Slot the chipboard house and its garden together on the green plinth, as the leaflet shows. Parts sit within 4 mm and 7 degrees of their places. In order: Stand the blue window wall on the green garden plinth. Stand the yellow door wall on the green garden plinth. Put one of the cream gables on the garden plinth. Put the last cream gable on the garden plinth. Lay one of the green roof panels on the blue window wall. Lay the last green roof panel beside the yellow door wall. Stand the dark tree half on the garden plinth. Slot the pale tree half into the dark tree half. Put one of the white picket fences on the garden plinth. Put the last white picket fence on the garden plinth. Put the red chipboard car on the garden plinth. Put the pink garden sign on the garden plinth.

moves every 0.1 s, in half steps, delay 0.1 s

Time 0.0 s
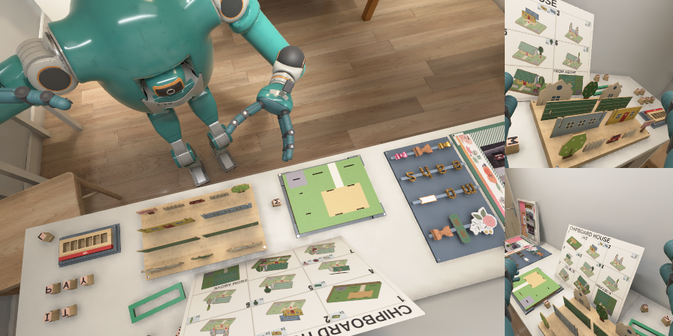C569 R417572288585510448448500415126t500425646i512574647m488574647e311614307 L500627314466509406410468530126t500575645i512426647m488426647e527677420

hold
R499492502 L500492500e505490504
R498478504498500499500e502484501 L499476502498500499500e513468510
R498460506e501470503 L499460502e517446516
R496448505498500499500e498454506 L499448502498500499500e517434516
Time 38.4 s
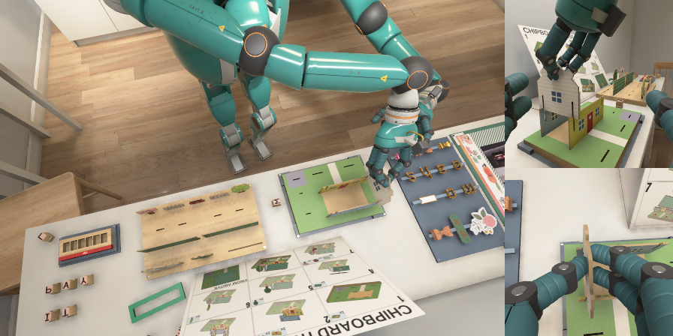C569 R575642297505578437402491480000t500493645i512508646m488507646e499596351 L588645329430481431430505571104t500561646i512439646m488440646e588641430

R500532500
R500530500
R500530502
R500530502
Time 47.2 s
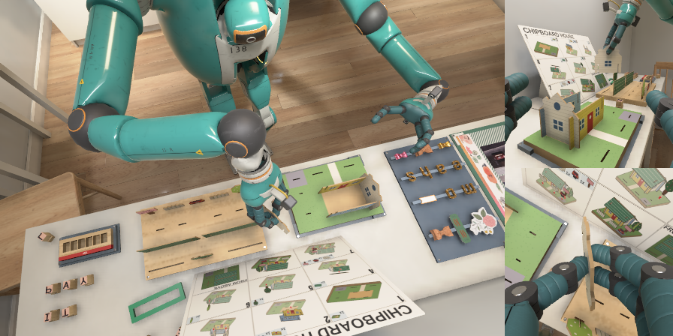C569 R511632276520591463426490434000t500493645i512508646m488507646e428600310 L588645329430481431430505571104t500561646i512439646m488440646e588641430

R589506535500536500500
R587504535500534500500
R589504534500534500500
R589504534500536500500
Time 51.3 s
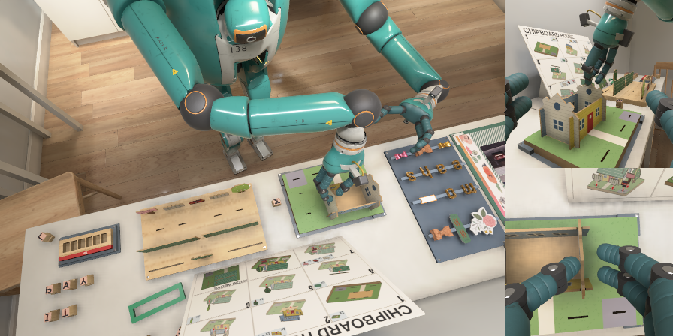C569 R543646290501590457404489474015t500483645i512516647m488516647e468604321 L589645329430481431430505571104t500561646i512439646m488440646e588641430

R421496479502466502500
R413506475502464502500
R413506475502464500500e386504470
R413506475502464502500
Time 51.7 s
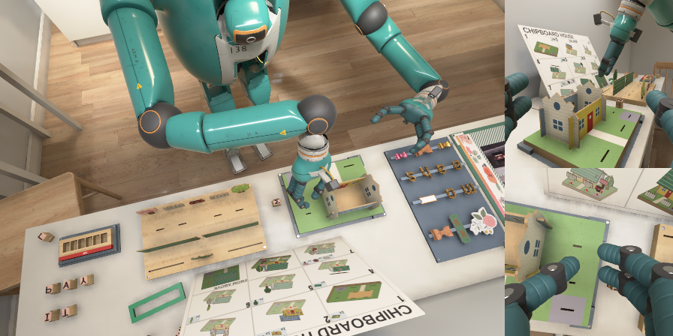C569 R527646286510590459412488453016t500483645i512516647m488516647e451607314 L588645329430481431430505571104t500561646i512439646m488440646e588641430

R413506475502464502500
R413508477502464502500
R413506475502464502500
R413506475502464500500
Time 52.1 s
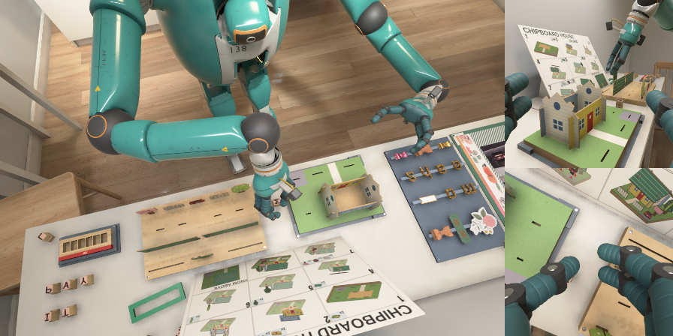C569 R506648280520591464432487428016t500483645i512516647m488516647e421606312 L588645329430481431430505571104t500561646i512439646m488440646e588641430

R414504473502464500500e400480513
R414506473502464502500e407474517
R413506475502464502500
R413506475502464502500
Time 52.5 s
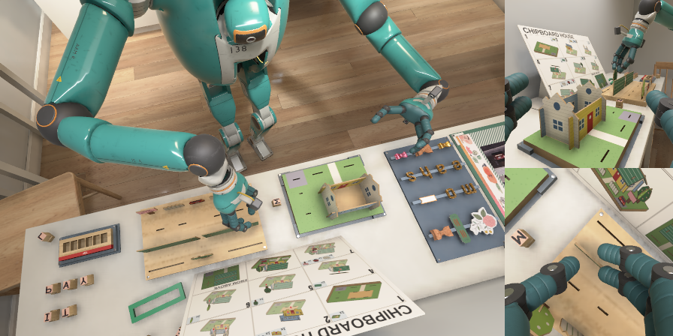C569 R487649274528592472454488412016t500483645i512516647m488516647e400602315 L588645329430481431430505571104t500561646i512439646m488440646e588641430

R414504473502464502500
R414506473502464500500
R414506473502462500500
R414506473500462502500
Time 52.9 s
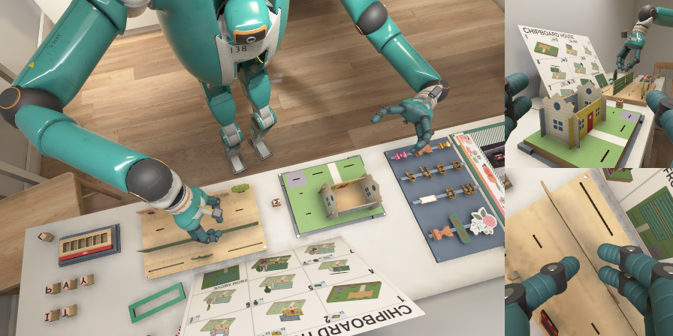C569 R468650269534593482480489403016t500483645i512516647m488516647e386597321 L588645329430481431430505571104t500561646i512439646m488440646e588641430

R414506473500464502500
R413506475502464502500
R415506475502462502500
R421514477500464502500
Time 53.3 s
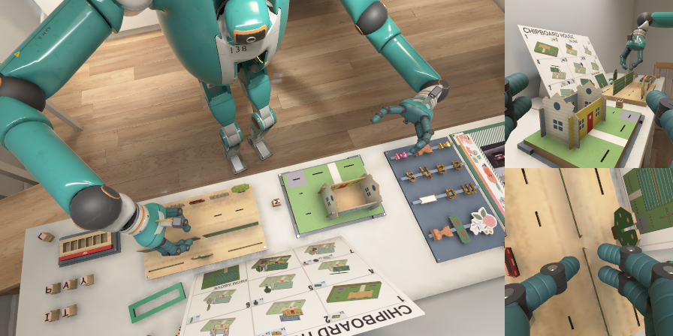C569 R451652264536593491504489401016t500483645i512516647m488516647e381595325 L588645329430481431430505571104t500561646i512439646m488440646e588641430

R431522478500470502500
R456530487500482502500
R483536495500492502500
R496534499
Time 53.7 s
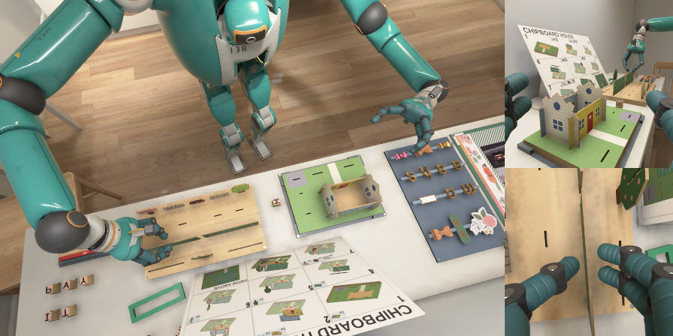C569 R439657261536593498522490403016t500483645i512516647m488516647e379596326 L588645329430481431430505571104t500561646i512439646m488440646e588641430

R500524500
R500514500
hold
hold
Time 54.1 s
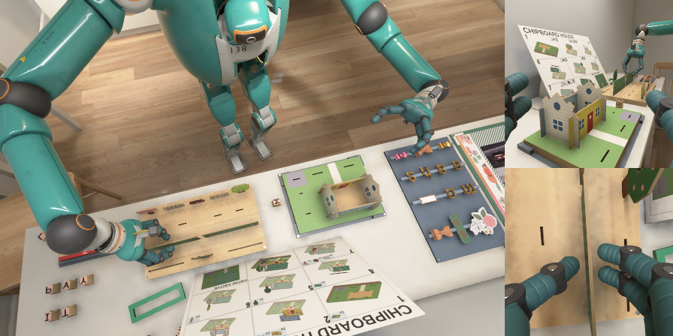C569 R439661260535593498523490403016t500483645i512516647m488516647e380599326 L588645329430481431430505571104t500561646i512439646m488440646e588641430

hold
R500504500t500505500i500495500m500494500
R500506498
Rt500505500i500495500
Rt500505500i500495500m500494500
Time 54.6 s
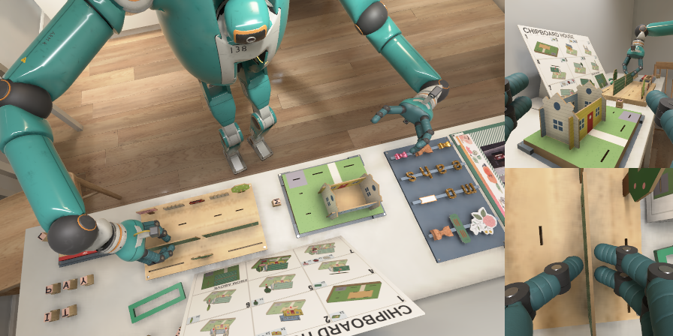C569 R439662260535594498523490403007t500488645i512512647m488511647e380600326 L588645329430481431430505571104t500561646i512439646m488440646e588641430

Rt500505500i500495500m500494500
Rt500505500i500495500m500494500
Rt500501499i500499499m500498499
R500498500t500507496i500495497m500494496
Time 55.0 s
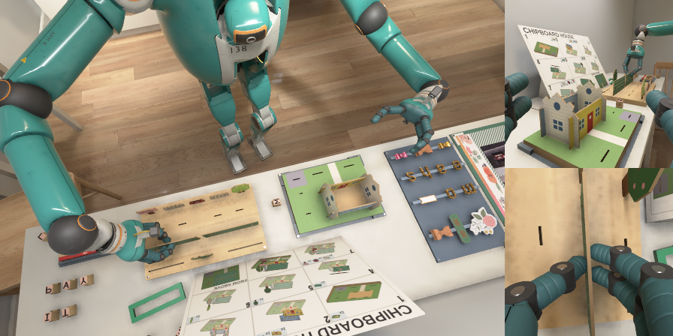C569 R439662260535594498523490403000t500490646i512508647m488507648e380600326 L588645329430481431430505571104t500561646i512439646m488440646e588641430

R502488500t500513493i500491495m500490494
R502472500t500517491i500488494m500487493
R500456500t500516492i500489495
R500442500e496466497
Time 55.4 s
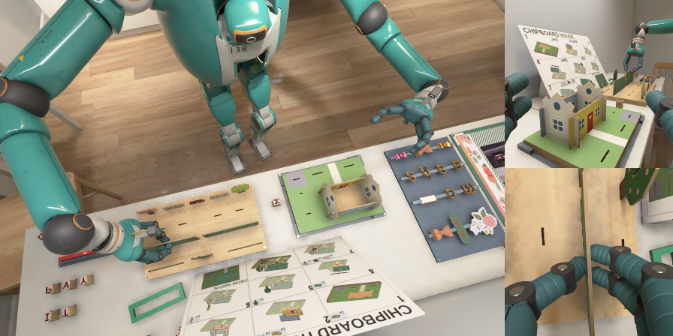C569 R439657260535594498523490403000t500492645i512507646m488506646e380597326 L588645329430481431430505571104t500561646i512439646m488440646e588641430

R500424500
R504412501
R520416504498500500500
R543426508493498497500
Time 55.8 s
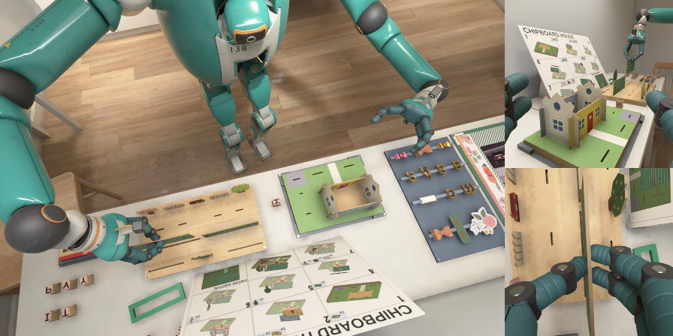C569 R440639261536593497523489403000t500492645i512507646m488506646e379589325 L588645329430481431430505571104t500561646i512439646m488440646e588641430

R570454516487498495500
R592484522482500497500
R599500525480500496500
R601502524481500494500
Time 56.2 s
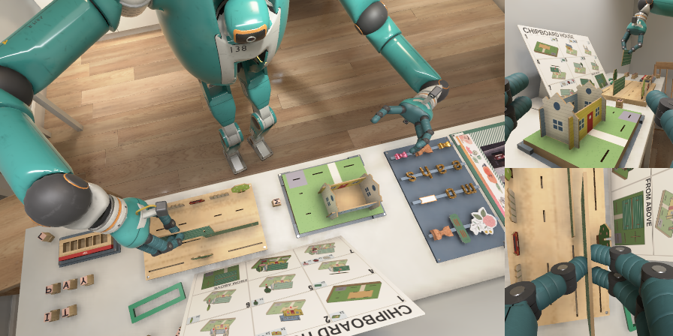C569 R459633265538591486523476406000t500492645i512507646m488506646e381589323 L588645329430481431430505571104t500561646i512439646m488440646e588641430

R601502524481500492500
R599502523481500494500
R599502525479500494500
R601502526479500494500e550520475
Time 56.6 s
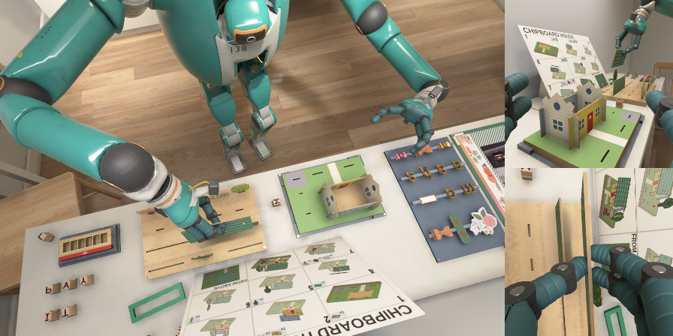C569 R478633269541587474521463410000t500492645i512507646m488506646e387593320 L588645329430481431430505571104t500561646i512439646m488440646e588641430

R601502524481500494500
R601502524481500494500
R599502523481500494500
R599502523480500496500
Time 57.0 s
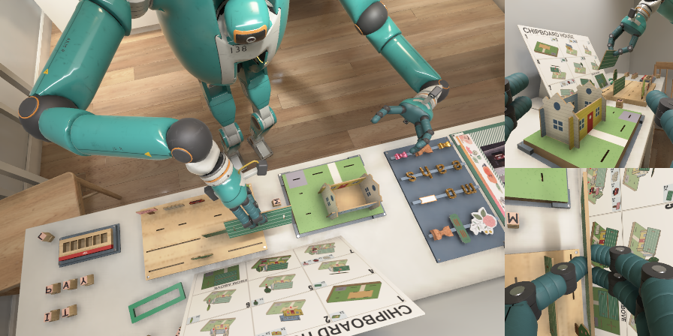C569 R503634275545579460519447417000t500492645i512507646m488506646e404600313 L588645329430481431430505571104t500561646i512439646m488440646e588641430

R599504525478500496500
R599504523479500494500
R599504523481500494500
R599502523480500496500e590516499
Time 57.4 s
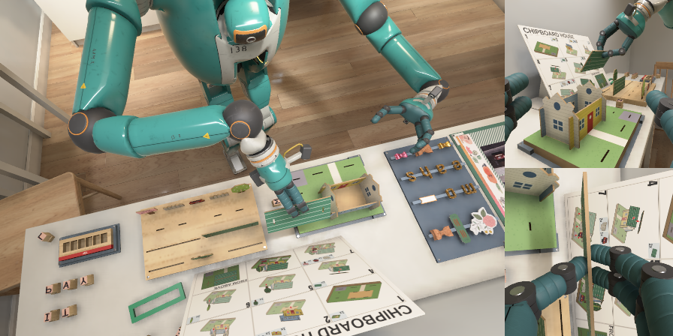C569 R526634280548571448517434426000t500492645i512507646m488506646e424606311 L588645329430481431430505571104t500561646i512439646m488440646e588641430

R599502523478500496500e591512505
R599502523479500494500e591516512
R599504523481498494500e592516518
R595508523481498494500e589514523
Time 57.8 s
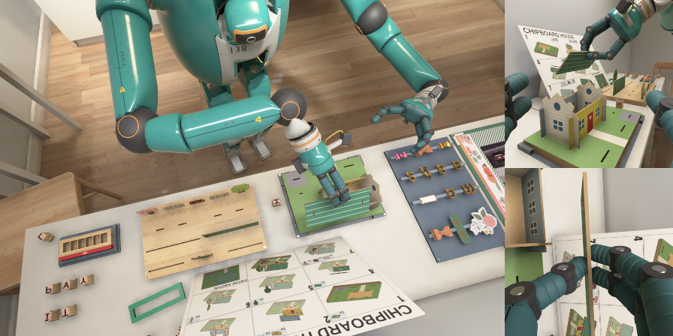C569 R545634284550561439515424436000t500492645i512507646m488506646e439608313 L588645329430481431430505571104t500561646i512439646m488440646e588641430

R582518518483500495500e574516527
R560536514488500498500
R533548508492500498500
R509550504
